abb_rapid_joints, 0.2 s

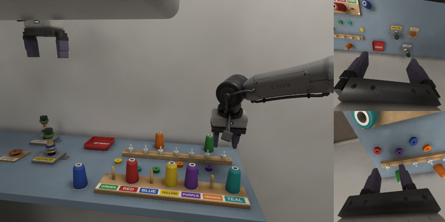R joints 47 51 -83 108 -138 65 -120, 451 -251 118, 26 2 -97, -8 100 0, 45. L joints 72 66 -74 127 -96 94 -121, 405 302 368, 0 0 -100, 0 100 0, 94. Torso joints 592. Base. Camera -161 -188 378, 94 19 -27, 20 -98 2
T_ROB_R: MoveAbsJ [46.7,51.2,-82.8,107.9,-138.3,65.5,-119.7], vmax, fine, tool0;
T_ROB_R: g_MoveTo 45.5;
T_ROB_L: MoveAbsJ [72.0,66.3,-74.1,126.7,-96.1,93.8,-120.7], vmax, fine, tool0;
T_ROB_L: g_MoveTo 94.0;
Set_torso [592.2];
Set_base [0.0,0.0,0.0];

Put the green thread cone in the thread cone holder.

T_ROB_R: MoveAbsJ [50.1,45.8,-82.0,99.3,-134.2,65.3,-124.2], vmax, fine, tool0;
Set_base [0.1,0.1,0.0];
